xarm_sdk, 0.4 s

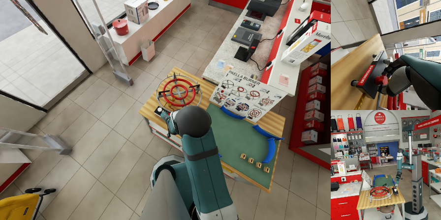R 49 540 93, 42 35 -84, -62 79 2, 29, tips 14 23 124, 21 66 125, 4 68 125. Base. Head 77 66. Camera -47 231 921, 9 40 -91, 98 -22 0
arm.set_servo_cartesian([49.3, 540.2, 93.5, 178.9, 33.3, -142.4])
arm.set_gripper_position(256)
arm.move_thumb(14.2, 23.5, 124.3)
arm.move_index(21.0, 66.4, 125.4)
arm.move_middle(4.1, 68.4, 124.8)
base.move(0.0, 0.0, 0.0)
head.move(77.3, 65.8)

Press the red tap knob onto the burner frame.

arm.set_servo_cartesian([49.3, 540.6, 93.3, 178.9, 33.3, -142.3])
arm.set_gripper_position(302)
arm.move_thumb(14.8, 19.9, 124.3)
arm.move_index(20.6, 69.8, 125.4)
arm.move_middle(3.9, 71.7, 124.9)
